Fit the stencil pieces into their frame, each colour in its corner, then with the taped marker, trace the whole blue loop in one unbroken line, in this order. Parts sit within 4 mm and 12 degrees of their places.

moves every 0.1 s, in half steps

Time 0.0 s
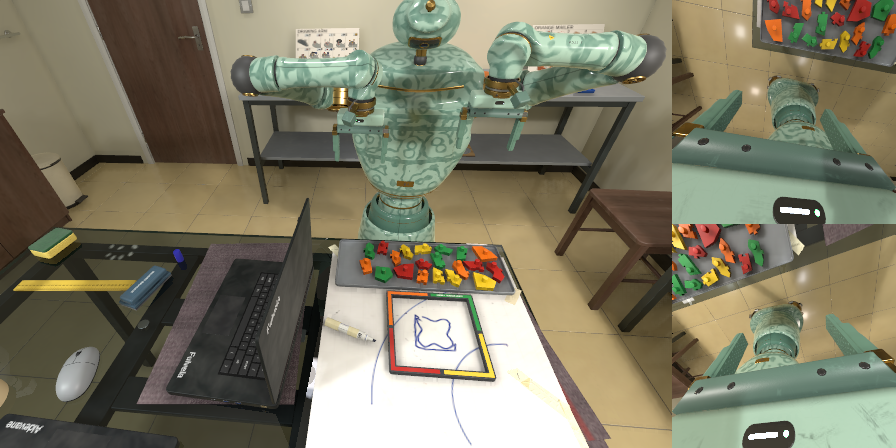C539 R514604444500600500401500513110e445554464 L589593435500600500401500515110e661545442

hold
R501496502 L501496502
R501486502e500490504 L499486503e501480509
R499476503e501478509 L499476503e501464516
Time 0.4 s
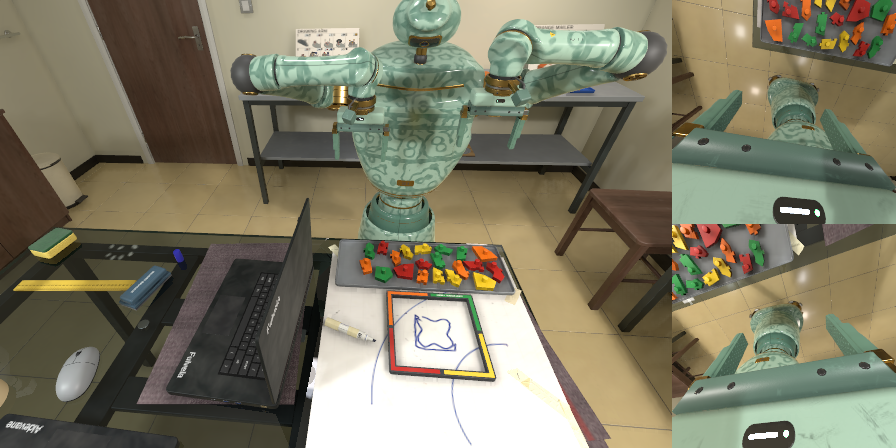C539 R514602444500600500401500513110e445554465 L589591435500600500401500515110e661544443

R500466504498500501500e503466512 L500466504498500501500e501454521
R500458504e505458516 L500456504e499450522
R501448502e506452517 L501448502e498446523
R499450503e505454516 L501450502e497448521
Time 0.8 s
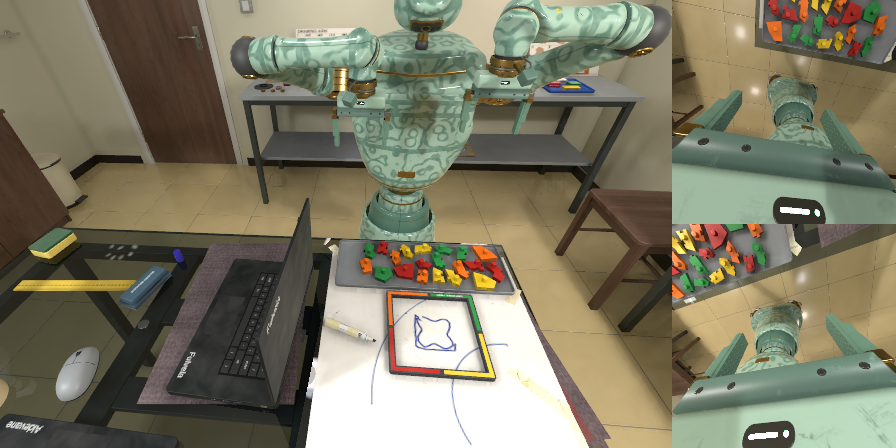C539 R514592444499600499401499513110e446545468 L589581435500600500401500515110e660533447

R498456501e504458514 L501456502e496452517
R500456500e504456514 L501456502e498452515
R500454500e504454514 L500454500e497450514
R501456502e504454514 L500456500e497450514
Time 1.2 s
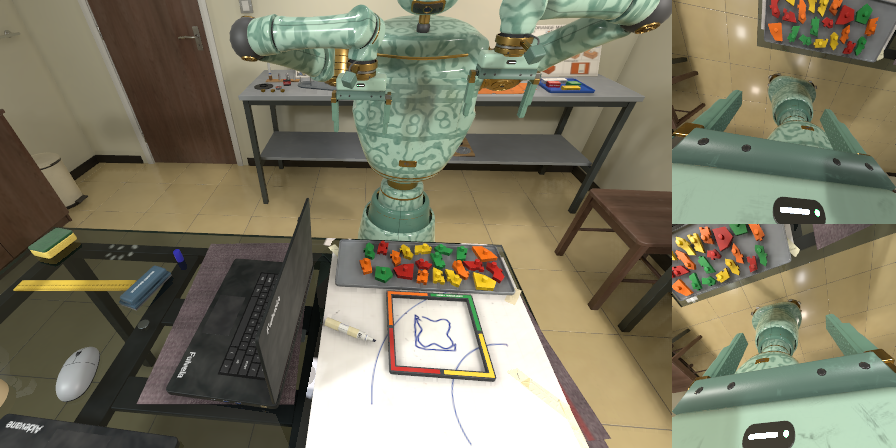C539 R514583444499600499401499513110e447535471 L589571435500600500401500515110e660522451

R501456502e504452514 L501456502e497452514
R500456500e504454514 L501456502e497452514
R500454500e504454514 L500454500e497452514
R499458503e503458512 L498458501e496456512
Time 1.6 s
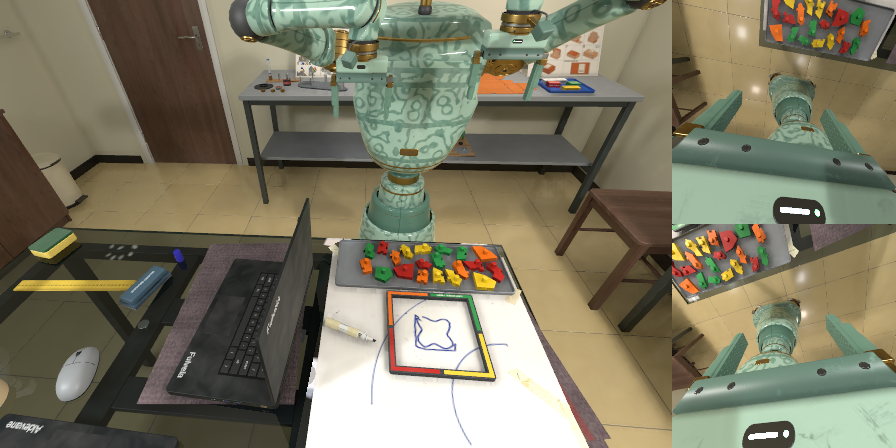C539 R514573444499600499401499513110e448525474 L589562435500600500401500515110e659512454

R500462500e503460512 L498462501e496458509
R500462500e504458510 L500460500e496458509
R500458500e505456511 L502458499e497456511
R501458502e504458510 L501460502e497456511
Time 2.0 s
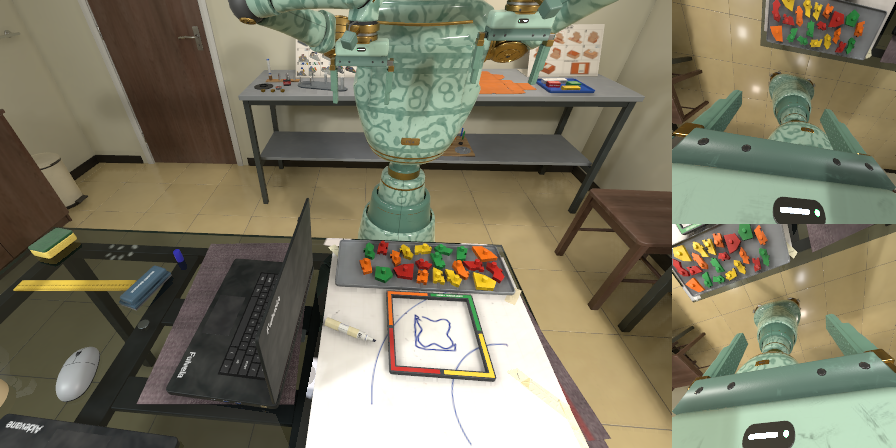C539 R514565444499600500401499513110e449516476 L589554435500600500401500515110e659503456

R500460500e504458510 L500460500e496456509
R500460500e504458510 L500460500e496456509
R500460500e503460508 L500460500e496458509
R500462500e503460508 L500462500e497458507
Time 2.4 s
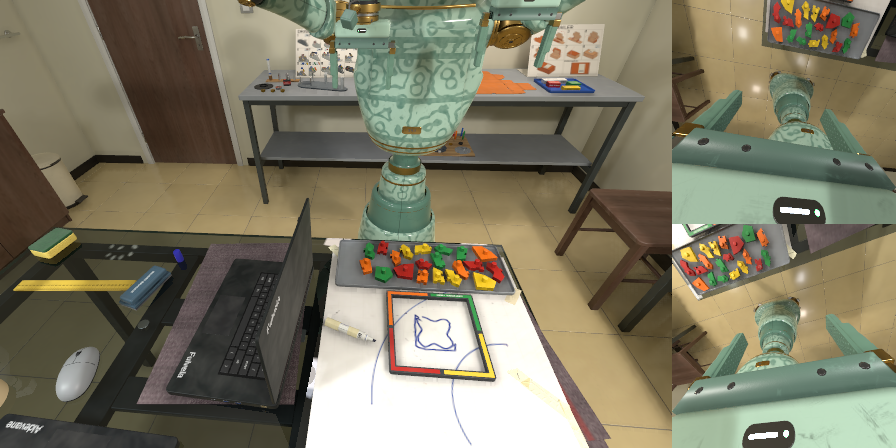C539 R514557444499600500401499513110e450507478 L589545435500600500401500515110e658493458

R500462500e503458508 L500462500e497456507
R500466500e503460508 L500466500e496458505
R500474500e501468506 L500474500e498466504
R500486500e499482503 L500486500e498478504
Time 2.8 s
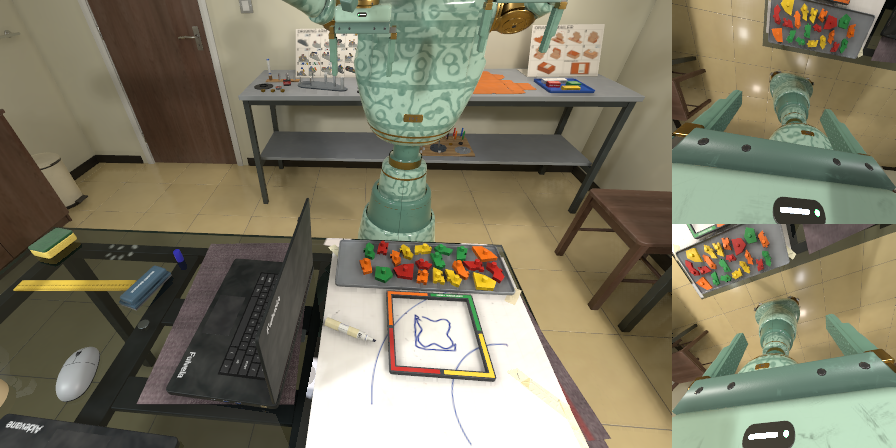C539 R514550444499600499401499513110e450499479 L589539435500600500401500515110e657485459

Re499492503
hold
hold
R501498502502500499500
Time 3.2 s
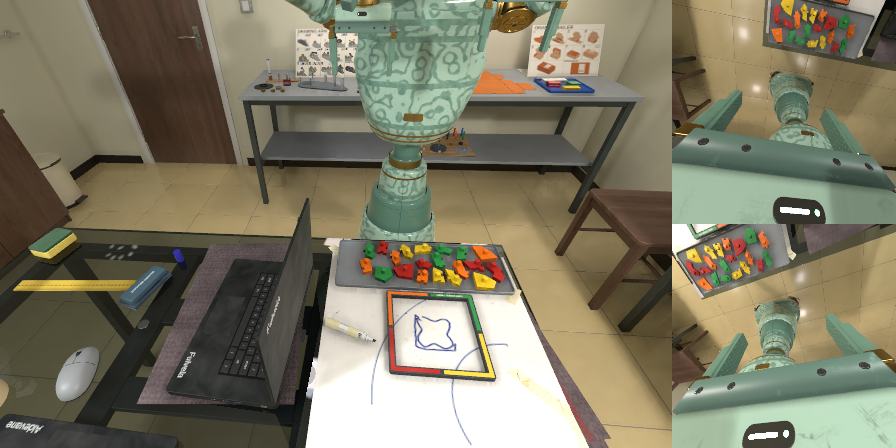C539 R514550444499600500401499513110e450498479 L589539435500600500401500515110e657484460

hold
R498498501500500500500 B500500499
B503499494
B506497487
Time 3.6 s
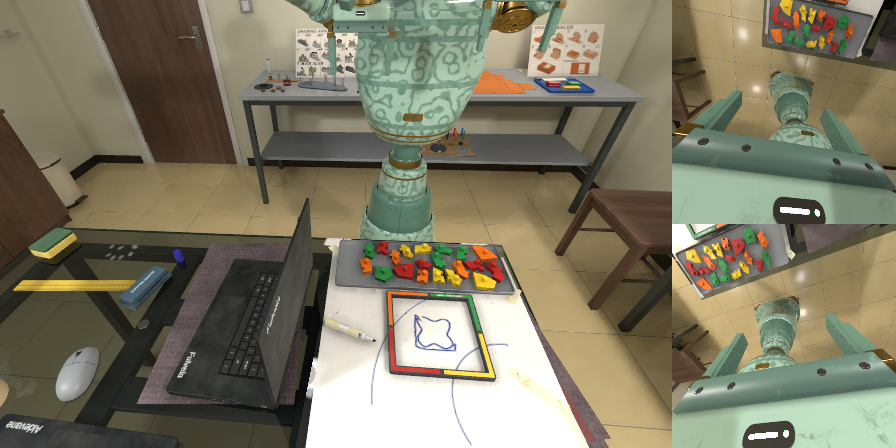C539 R513550444499600500401499515110e450498479 L588539434500600500401500516110e657484459

R499500498 B509496480
B513494472
B516493465
B518492459
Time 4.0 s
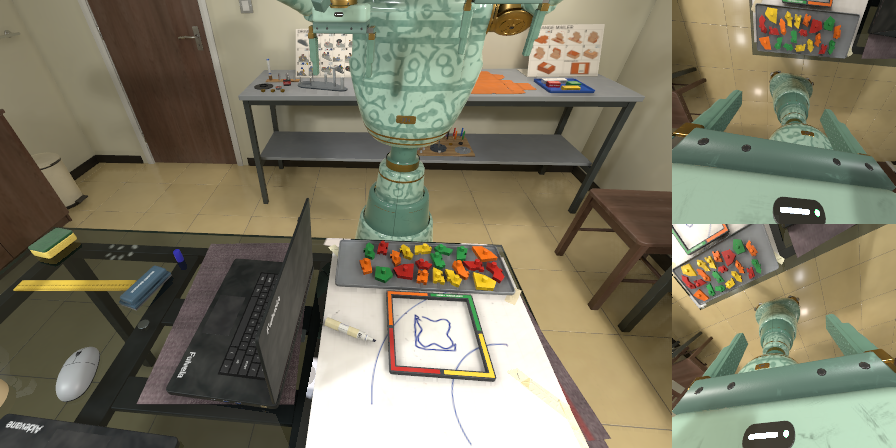C539 R501550443499600500403499523110e443498484 L575539427500600500403500525110e647484447

B521490453
B523489448
B525488444
B526487442
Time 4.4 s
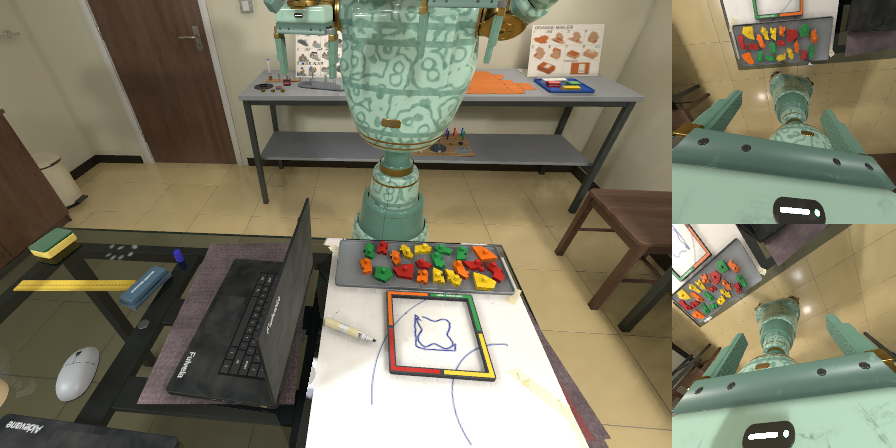C539 R481550445499600500408499538110e430498494 L552539417500600500408500539110e627484426

B528487439
B528487438
B527486438
B527486439
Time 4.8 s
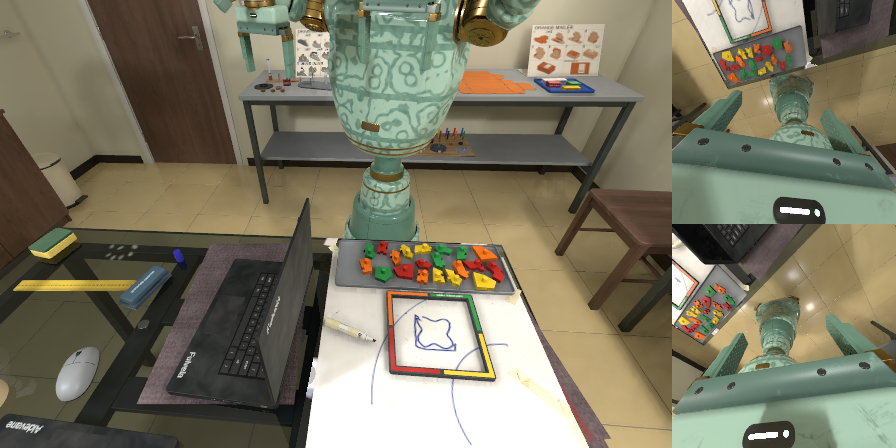C539 R459550451499600500416499555110e418498508 L523539410500600500417500556110e599484406

B526487442
B525488445
B523490449
B521491454
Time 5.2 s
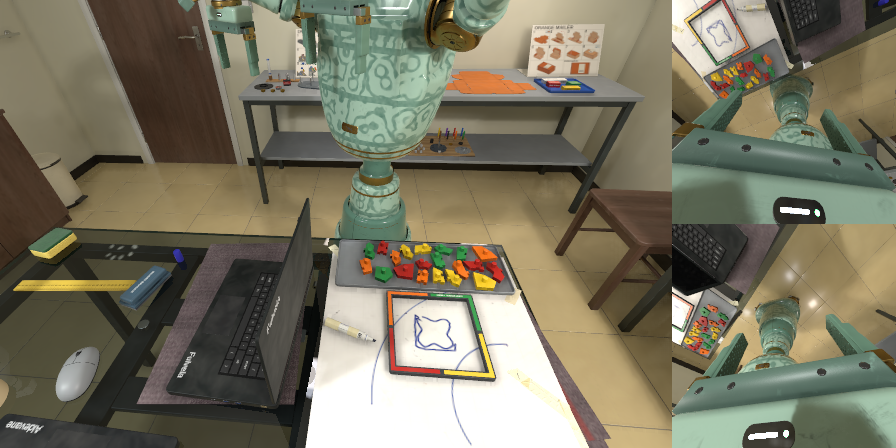C539 R440550459500600500426500567110e408498523 L497539409500600500427500568110e570484392

L503498501500500500500 B518491459
B515493466
B512495473
B509496481
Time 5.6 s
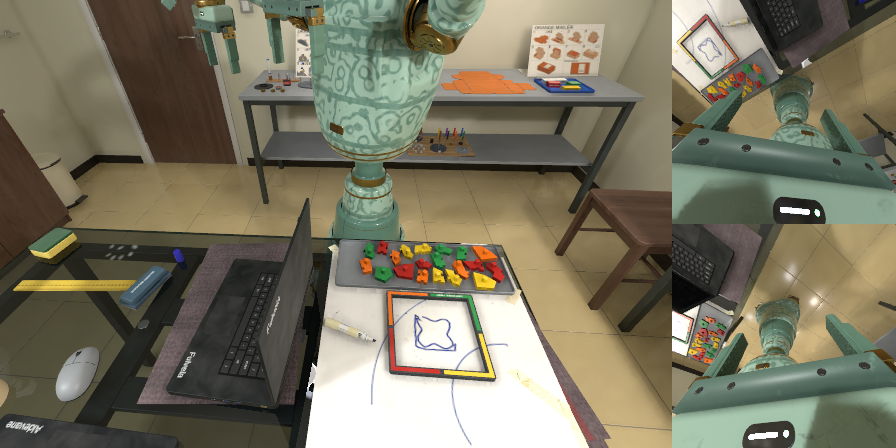C539 R430550466500600500433500574110e404498533 L481539410500600500434500575110e551484386

B506497489
hold
hold
hold
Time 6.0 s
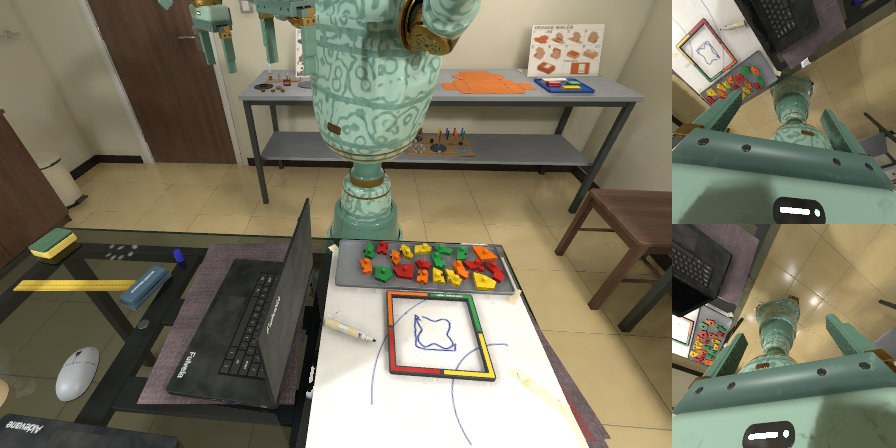C539 R428550466500600500434500575110e403498535 L479539410500600500435500576110e547484385

hold
hold
L510516496500500500478
L522534494500498500460
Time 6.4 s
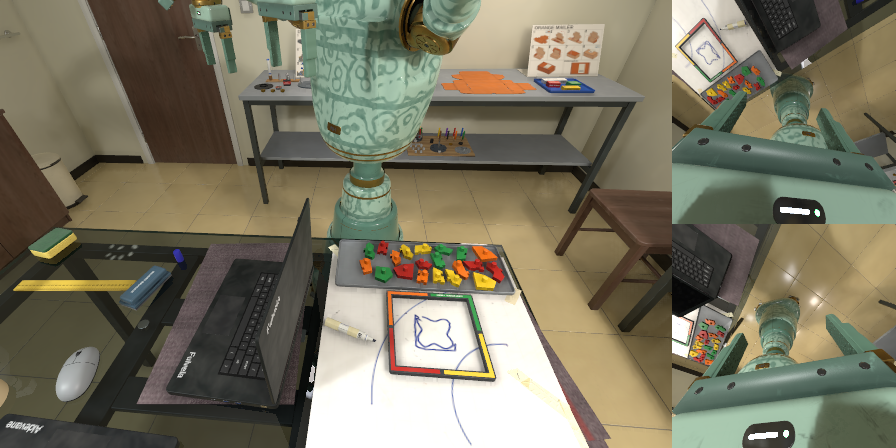C539 R428550466500600500434500575110e403498534 L481541410500600500434500575083e548484384

L539562487500492500469
L552584482500482500475
L562596478500474500500
L565600479500470500479
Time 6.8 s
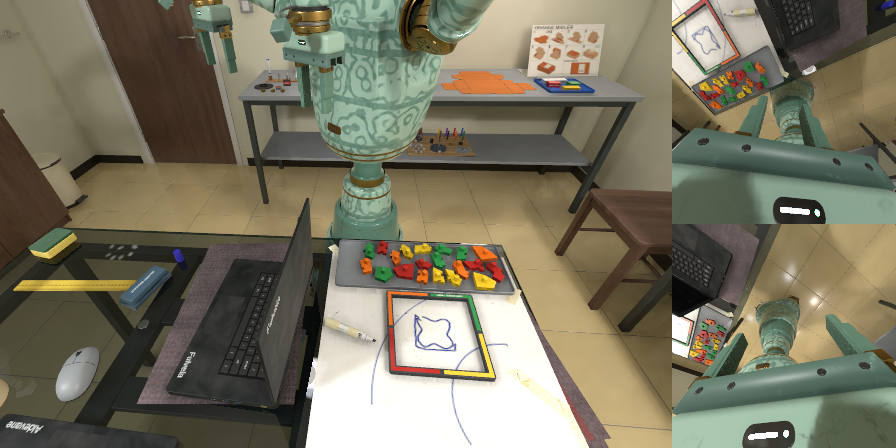C539 R428550466500600500434500575110e403498534 L492559406500600500424500565030e557493379

L565602479500466500500
L565602479500464500500
L565604479500462500500
L565602479500460500500
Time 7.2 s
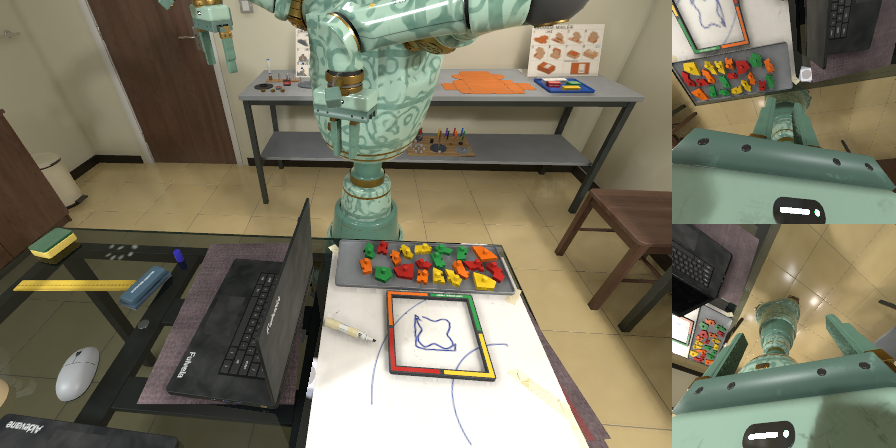C539 R428550466500600500434500575110e403498535 L506582402500600501409500542024e569508375

L565602479500460500500e564582501
Re500500500 L565602479500460500500e568586507
L566604478497458499500e567576517
L566604478497458499500e563560522
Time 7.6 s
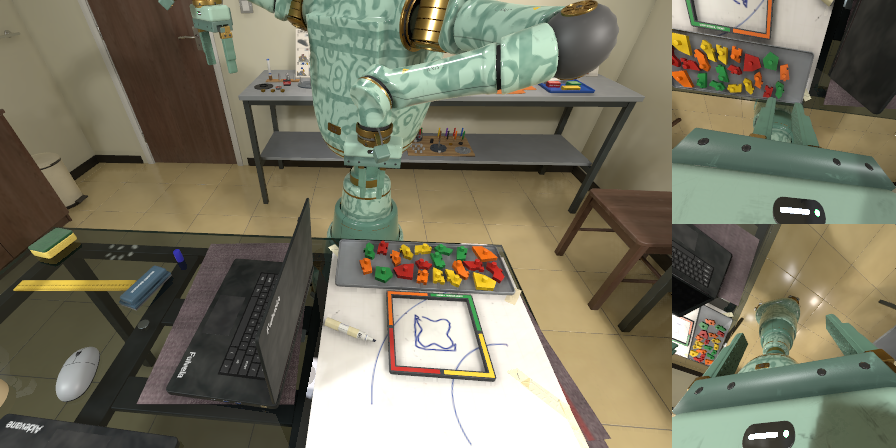C539 R428550466500600500434500575110e403498535 L520604397500600500401500512024e584524377

L565602476498460501500
L565602476500462500500
L564604477500464500500
L562604478498466501500
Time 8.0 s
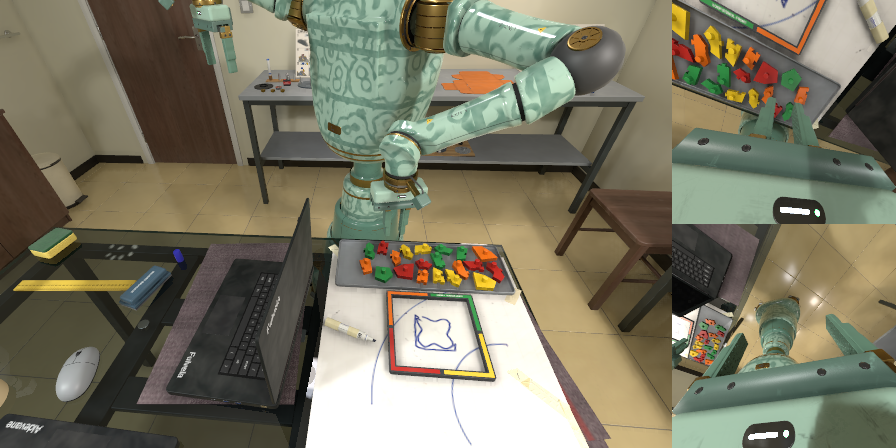C539 R428550466500600500434500575110e403498535 L533627393500600501401501484024e593532381

L556602480498472501500e507528507
L549598484498476501500
L533572489498486501500
L518544491
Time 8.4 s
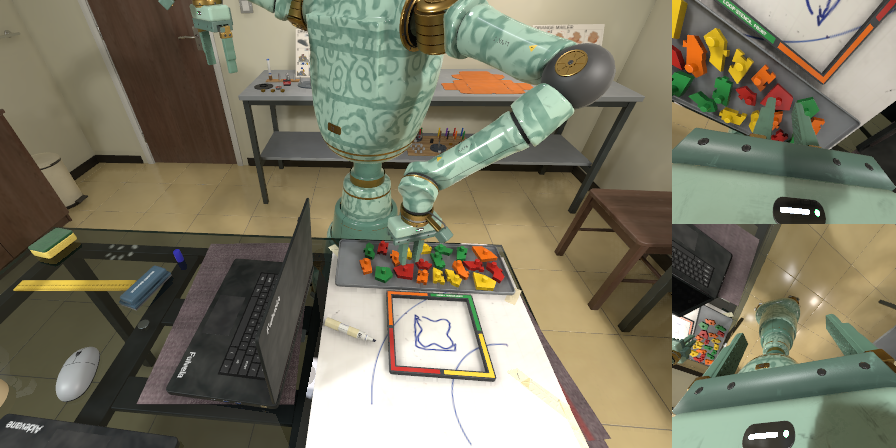C539 R428550466499600500434499575110e403498535 L543645390500600500404500470024e592537382

L509522495
L504510500500500500500
hold
hold
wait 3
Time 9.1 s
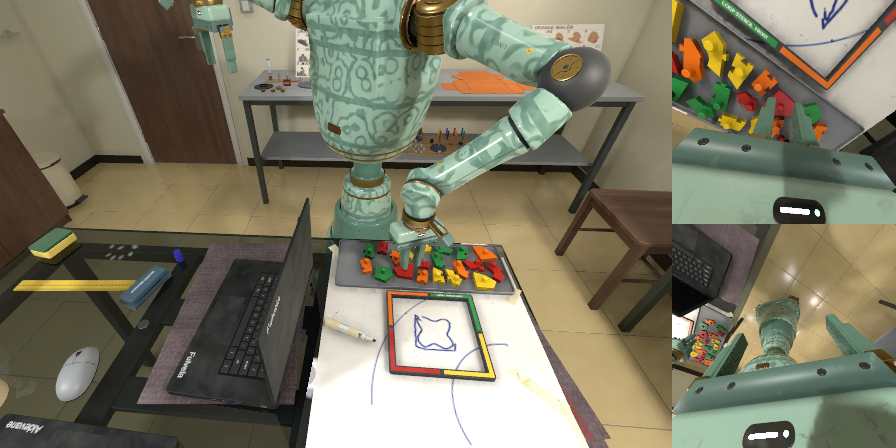C539 R428550466499600500434499575110e403498534 L543647390500600500405500470024e591538382

L496522517
L493542530e475532494
L494542528
L498530515
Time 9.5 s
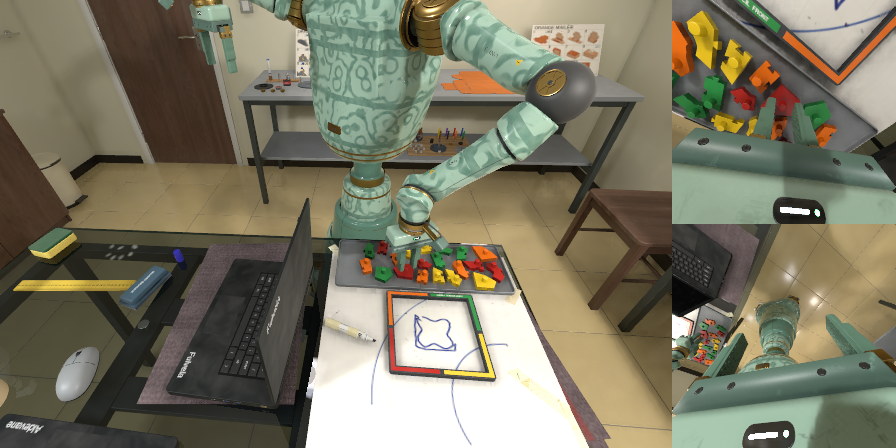C539 R428550466499600500434499575110e403498534 L542654394500600500405501470024e587543381

L499518506
L501512502500500500482
L500506500
hold
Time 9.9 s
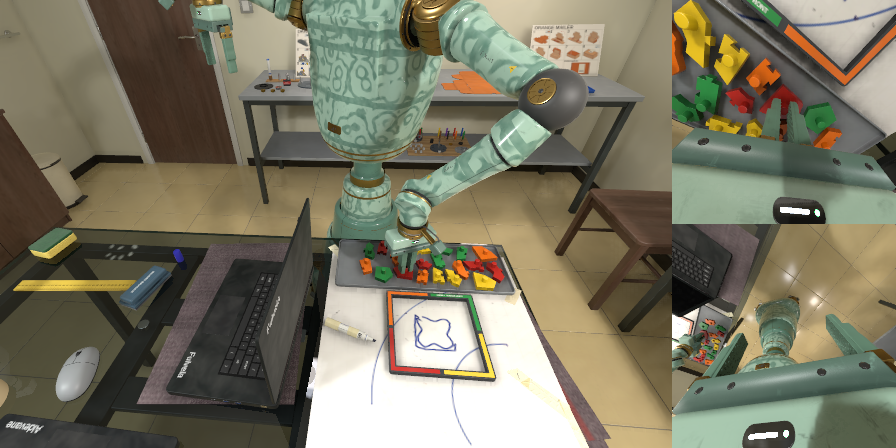C539 R428550466499600500434499575110e403498534 L542657395500600500405500470011e585545380

hold
L500498500
L500480500
L500460496500504500500
L497440472500520500500
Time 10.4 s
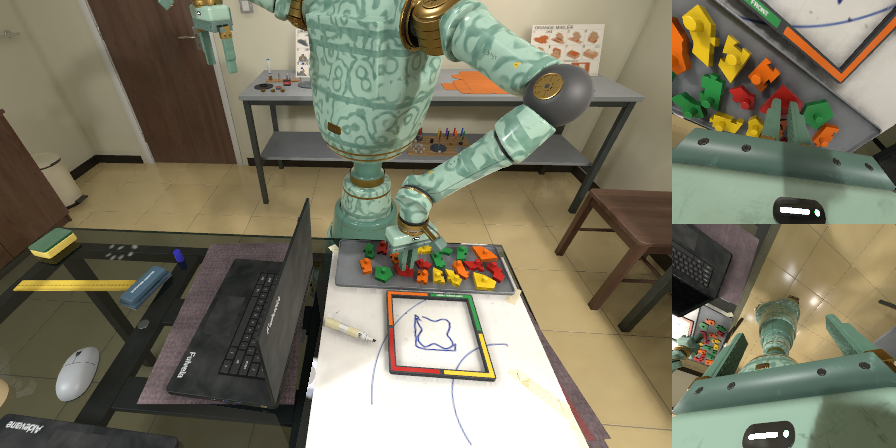C539 R428550466499600500434499575110e403498534 L542653394500600500404500471010e588543381

L492436441500540500500
L487456407500562500500
L485484385500580500500
L482496379500588500500
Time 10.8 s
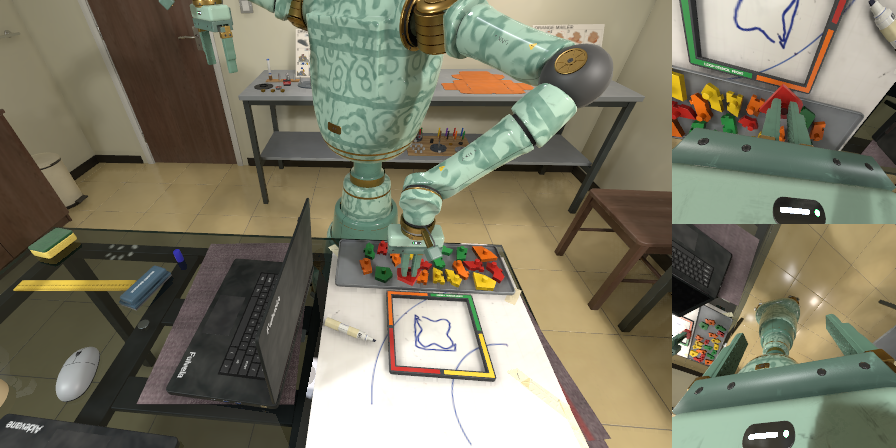C539 R428550466499600500434499575110e403498534 L540644376500600500401500513010e591537381

L482498379499594498500
L482496379499594498500
L483500381497590499500e442510479
L486516389498580501500
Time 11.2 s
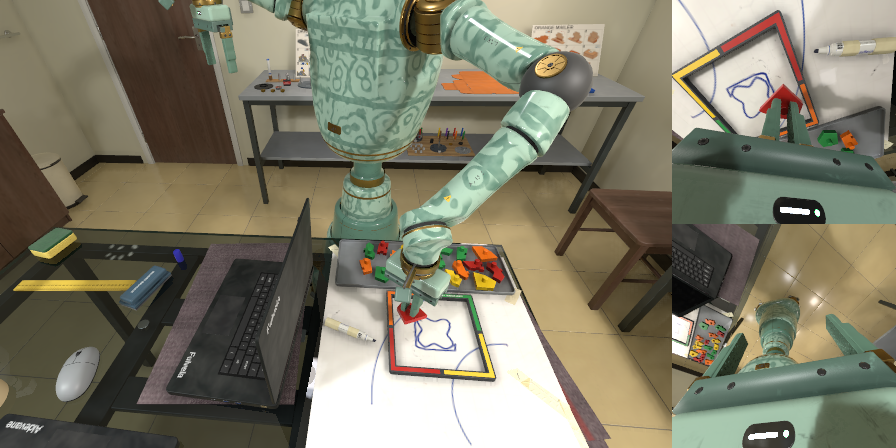C539 R428550466499600500434499575110e403498534 L536644350500600501431499573010e581539377

L487530402497566499500
L494540440497540499500
L498538478
L501526497
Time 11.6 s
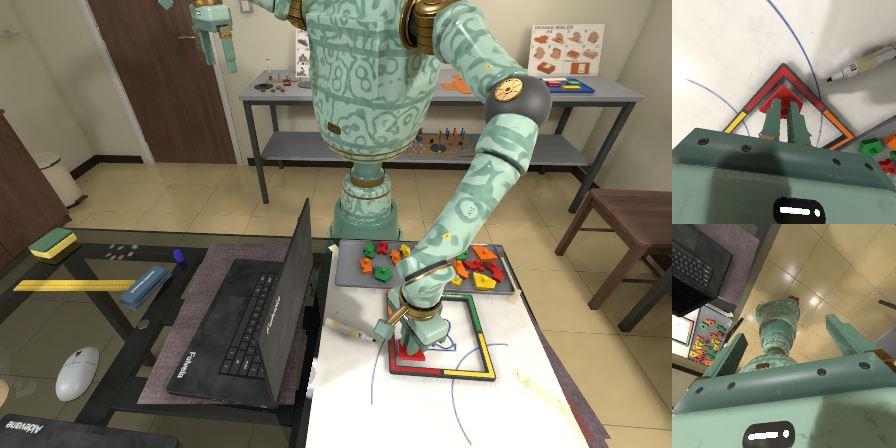C539 R428550466499600500434499575110e403498534 L534652337500600501457499590010e569547376

L501514502
hold
hold
hold
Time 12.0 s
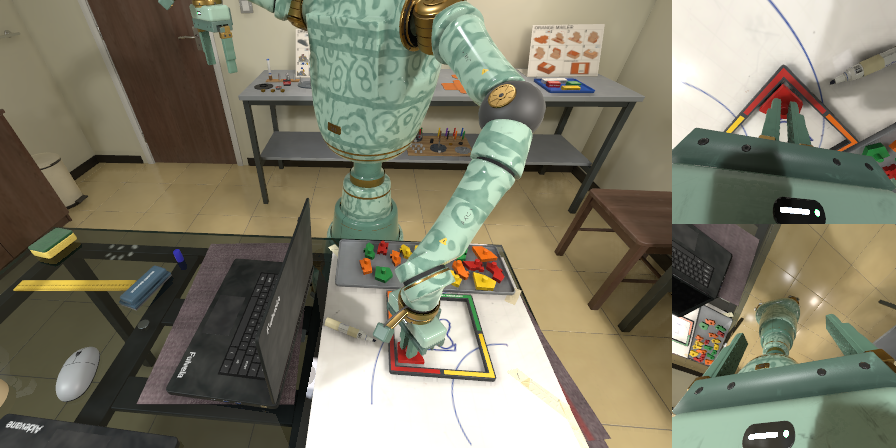C539 R428550466499600500434499575110e403498534 L534654337500600500457500590010e569548376

hold
hold
L500508500
L498516501
L498516504
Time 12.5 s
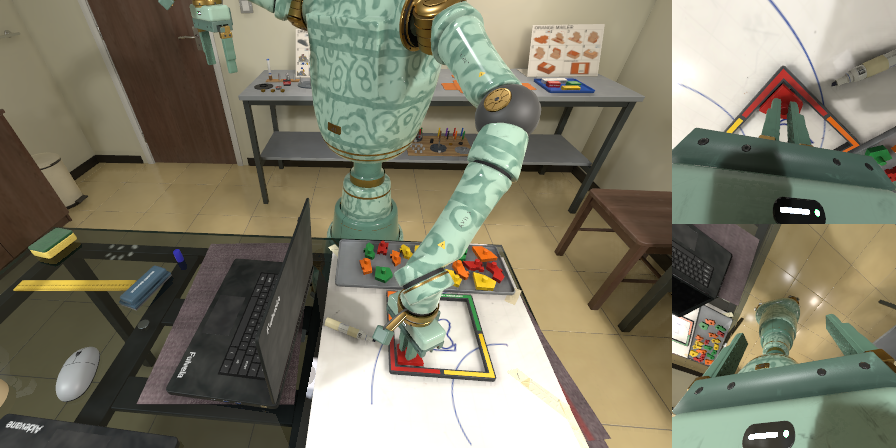C539 R428550466499600500434499575110e403498534 L534656337500600500457500590010e567550376

L498512501
L499508498
L498506497
L496506498
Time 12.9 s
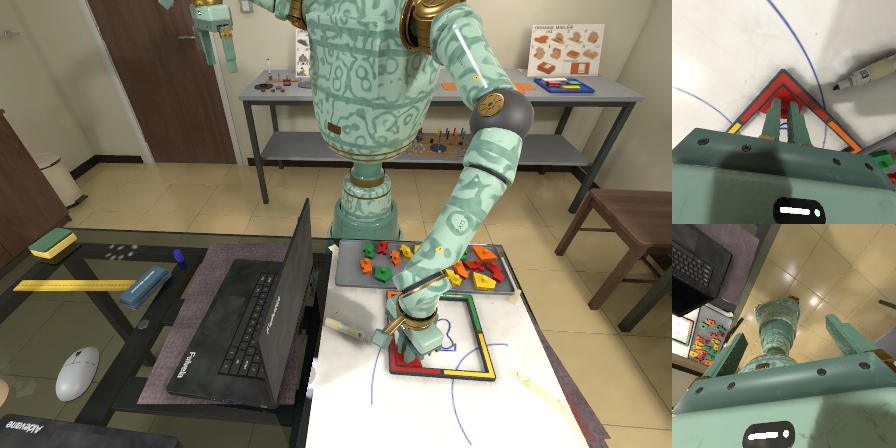C539 R428550466499600500434499575110e403498534 L534658336500600500457500590010e566551377

L497506499
L500506500
L500506500
L500506500
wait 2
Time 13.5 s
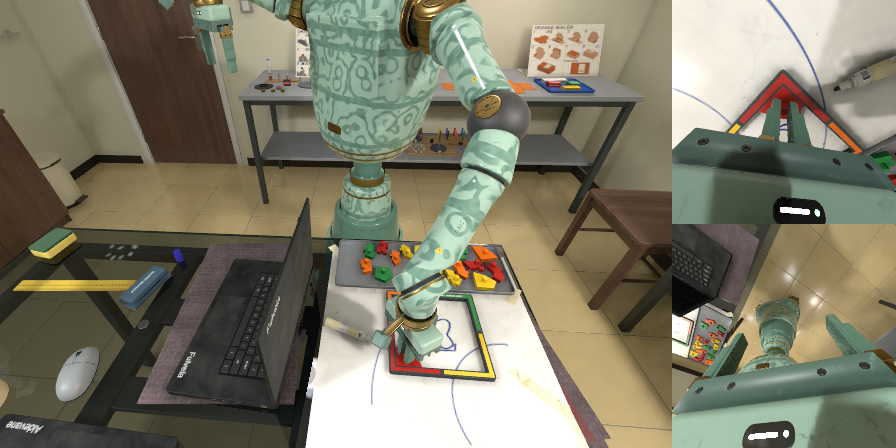C539 R428550467499600500434500575110e403498534 L534658336500600500457500590010e565552377

L500490500
L501474502
L507460507
L517460516
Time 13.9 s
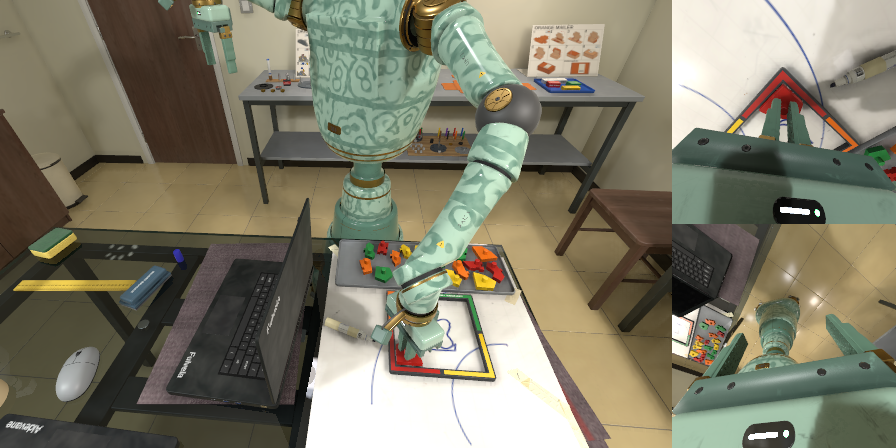C539 R428550466500600500434499575110e403498534 L534654337500600500457500590010e569548376

L531474528
L541492536
L537512533
L527528525
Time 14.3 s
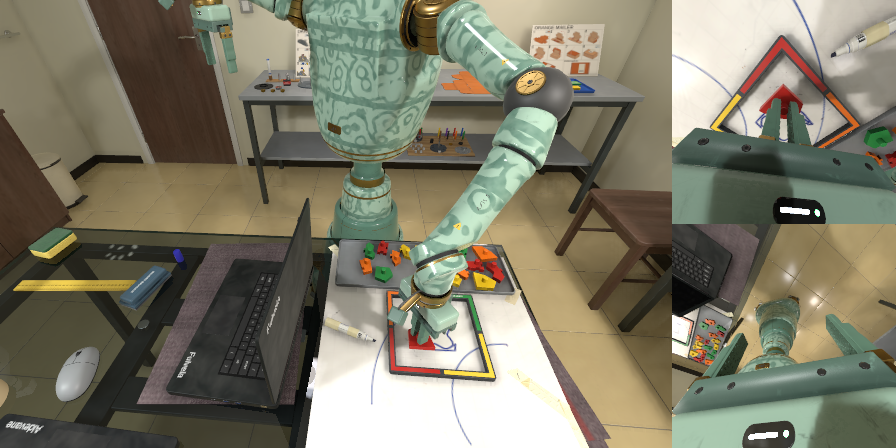C539 R428550466499600500434499575110e403498534 L541651343500600500457500590010e578544377

L516534514
L505532504500500500510e483516499
L501520502500500500506e485510498
L498506501
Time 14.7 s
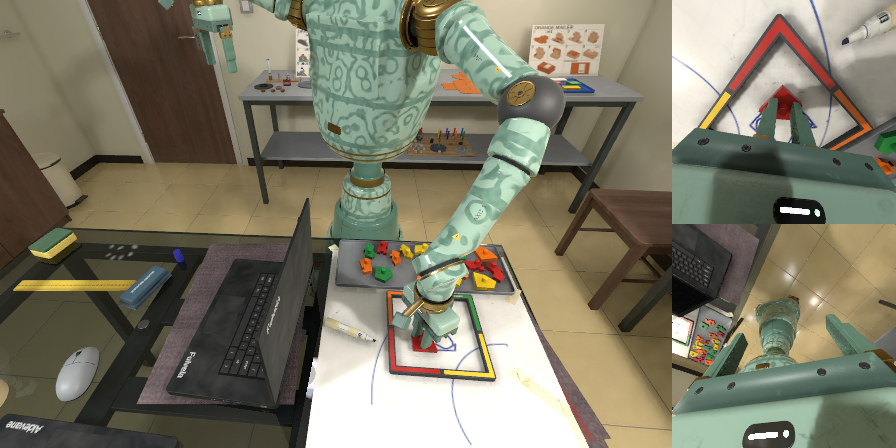C539 R428550466499600500434499575110e403498534 L543658345500600500457500590016e576547377

hold
L500500500
hold
L500502500
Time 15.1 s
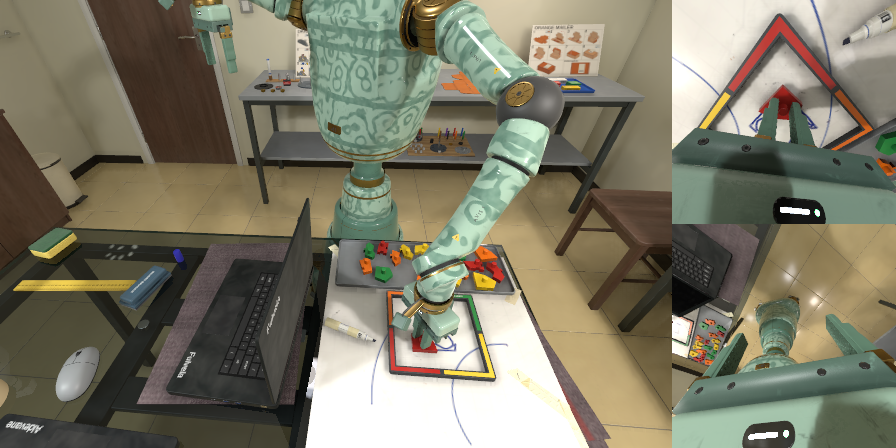C539 R428550466499600500434499575110e403498534 L543658345500600500457500590016e576547377

hold
hold
hold
L500498500500500500490
hold
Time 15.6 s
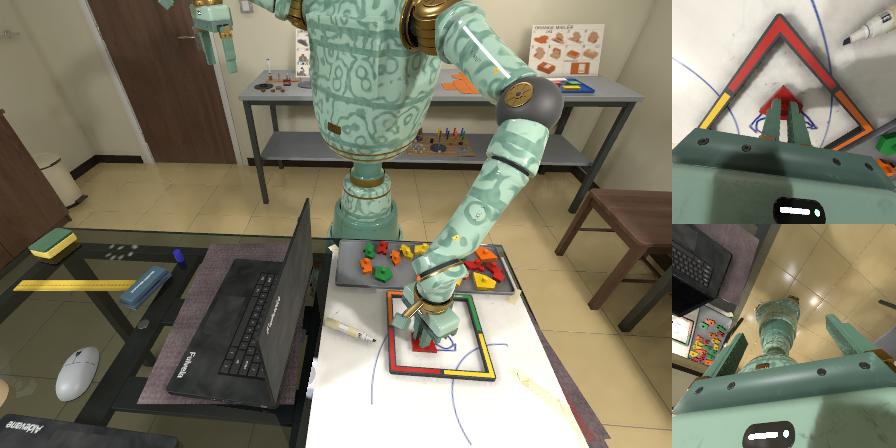C539 R428550466499600500434499575110e403498534 L543658345500600500457500590011e576547377

hold
hold
L501490502
L501474502
L494464494
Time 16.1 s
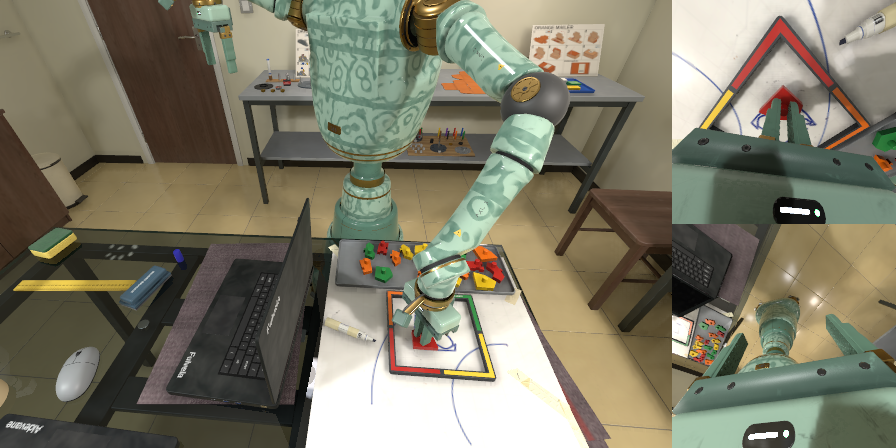C539 R428550466499600500434499575110e403498534 L543655345500600500457500590011e577546377

L482462485
L470472474
L460488466
L463504467
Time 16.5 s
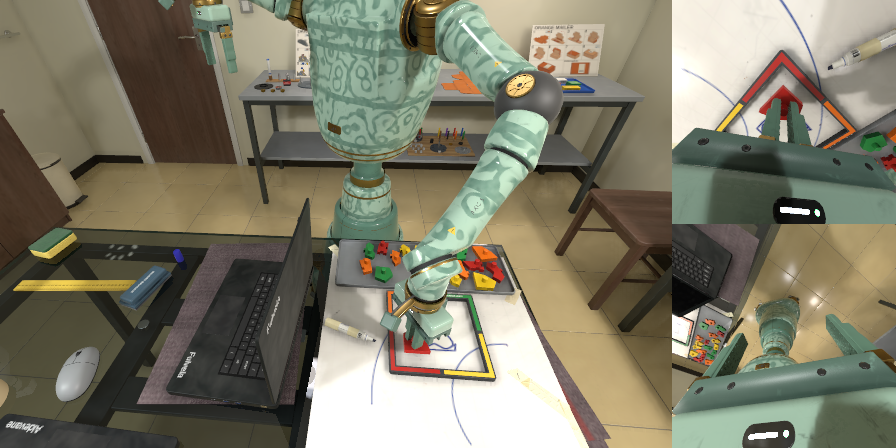C539 R428550466499600500434499575110e403498534 L536651339500600500457500590011e574545376

L477518479
L490522492
L499514498
L500504500
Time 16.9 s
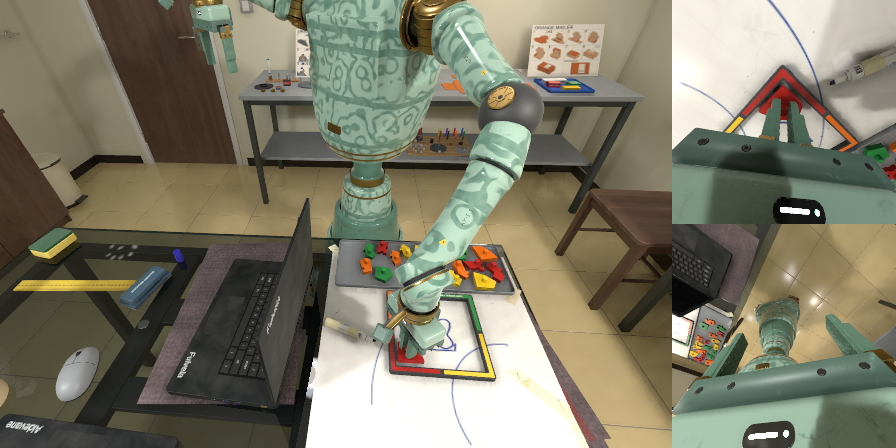C539 R428550466499600500434499575110e403498534 L534654337500600500457500590011e568549376

hold
hold
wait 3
L500502500
L500506500
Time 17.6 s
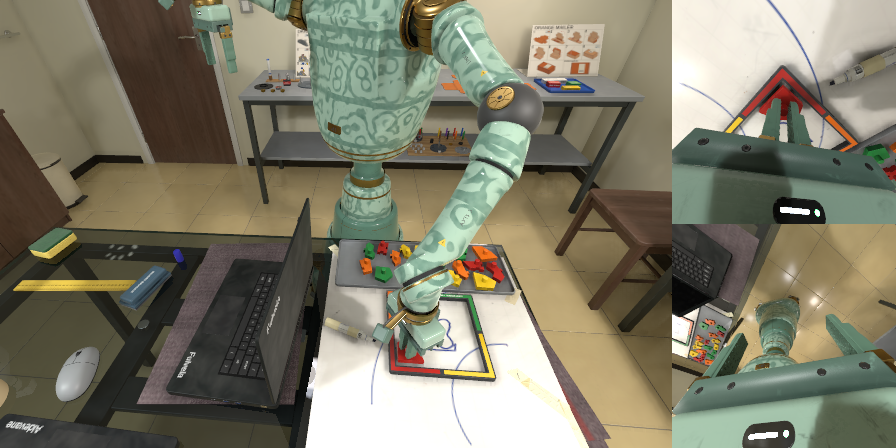C539 R428550466499600500434499575110e403498534 L534655337500600500457500590011e568549376

L500510500
L500510500
L499508498
L497506495
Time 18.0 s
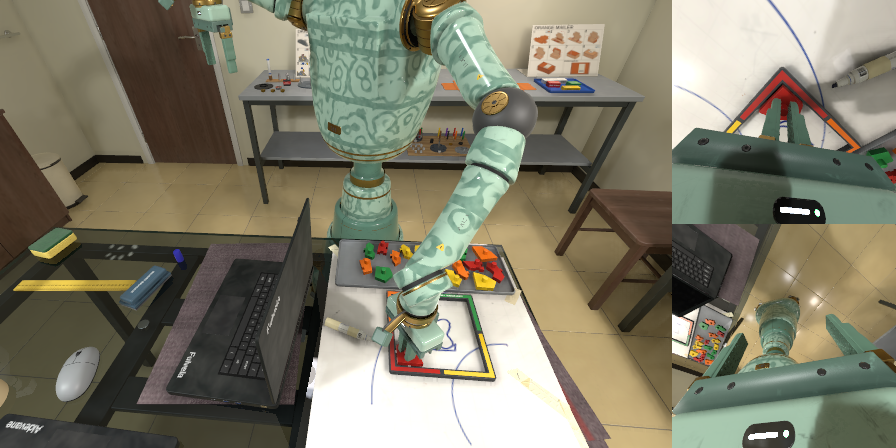C539 R428550466499600500434499575110e403498534 L534657337500600500457500590011e567551377

L496506498
L497506499
L500504500
L500504500
